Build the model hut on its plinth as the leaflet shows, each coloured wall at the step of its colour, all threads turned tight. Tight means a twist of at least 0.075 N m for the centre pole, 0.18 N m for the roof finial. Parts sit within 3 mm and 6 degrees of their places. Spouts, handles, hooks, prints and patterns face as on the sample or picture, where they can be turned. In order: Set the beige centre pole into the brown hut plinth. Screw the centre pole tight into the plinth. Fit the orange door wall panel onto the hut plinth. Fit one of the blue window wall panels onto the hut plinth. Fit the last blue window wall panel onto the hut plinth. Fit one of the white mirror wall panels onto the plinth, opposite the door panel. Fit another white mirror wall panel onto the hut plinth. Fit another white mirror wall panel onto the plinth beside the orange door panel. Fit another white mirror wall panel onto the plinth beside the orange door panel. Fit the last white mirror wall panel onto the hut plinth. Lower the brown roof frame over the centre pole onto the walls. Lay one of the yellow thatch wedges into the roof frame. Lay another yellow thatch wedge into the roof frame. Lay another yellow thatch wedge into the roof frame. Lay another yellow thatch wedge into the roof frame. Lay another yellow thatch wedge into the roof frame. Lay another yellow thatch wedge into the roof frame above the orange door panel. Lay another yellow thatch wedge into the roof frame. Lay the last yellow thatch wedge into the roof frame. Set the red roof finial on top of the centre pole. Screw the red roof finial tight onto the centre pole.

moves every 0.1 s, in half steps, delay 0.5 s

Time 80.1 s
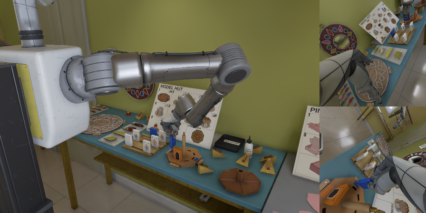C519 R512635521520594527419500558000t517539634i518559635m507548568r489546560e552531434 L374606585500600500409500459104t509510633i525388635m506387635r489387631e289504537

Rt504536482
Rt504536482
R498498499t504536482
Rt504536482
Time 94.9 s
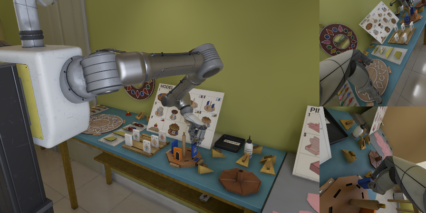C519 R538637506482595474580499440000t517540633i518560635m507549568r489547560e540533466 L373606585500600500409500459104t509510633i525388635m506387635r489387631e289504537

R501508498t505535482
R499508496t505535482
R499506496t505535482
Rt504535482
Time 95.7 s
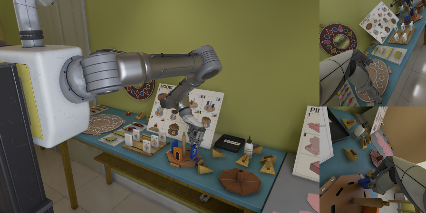C519 R537640506482595474580499441000t517540633i518560635m507549568r489547560e539535467 L373606585500600500409500459104t509510633i525388635m506387635r489387631e289504537

R499506496t504534482
R498510495t504534482
R498516495t504534483
R500520494t504535483
R500522494t504534483
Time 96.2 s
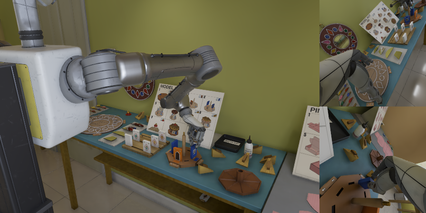C519 R537640506482595475580499441000t517540633i518560635m507549568r489547560e539535467 L373606585500600500409500459104t509510633i525388635m506387635r489387631e289504537

R498524493t504534483
R498522493t504534483
R498524493t504535483
R500526494t504535483
Rt504534483
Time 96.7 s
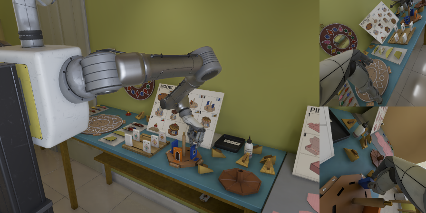C519 R537641506482595475580499441000t517540633i518560635m507549568r489547560e539536467 L373606585500600500409500459104t509510633i525388635m506387635r489387631e289504537

R500522494t504534483
R500516494t504535483
R499512496t504535483
R498508495t504535483e495500507
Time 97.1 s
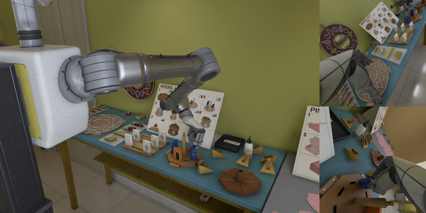C519 R537642506483595475580499441000t517540633i518560635m507549568r489547560e539537468 L373606585500600500409500459104t509510633i525388635m506387635r489387631e289504538

Rt504535483
Rt504535483
Rt504535483
Rt504535483
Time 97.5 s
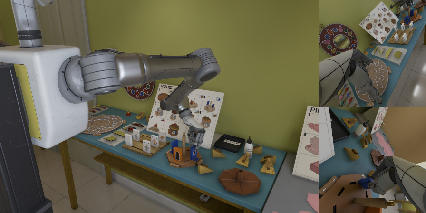C519 R537642506483595475580499441000t517540633i518560635m507549568r489547560e539537467 L373606585500600500409500459104t509510633i525388635m506387635r489387631e290504538

Rt504535483
Rt502519493i504481492
Rt500501500i500499500
Rt500499500i498500500
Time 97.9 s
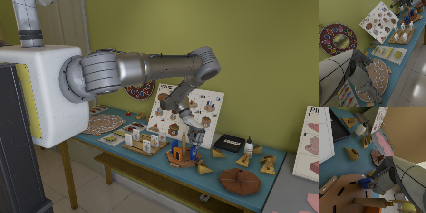C519 R537642506482595475580499441000t517540633i518560635m507549568r489547560e539536468 L373606585500600500409500459104t509510633i525388635m506387635r489387631e289504538

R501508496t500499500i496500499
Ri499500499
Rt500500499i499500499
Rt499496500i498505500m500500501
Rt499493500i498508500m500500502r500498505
